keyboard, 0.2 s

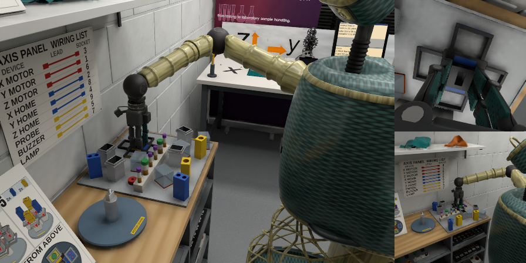R -208 617 1042, 0 100 1, 26 -1 97, 40. Camera 653, 2 48 88, 100 -3 0

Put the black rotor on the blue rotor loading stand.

> r17 s1 x8
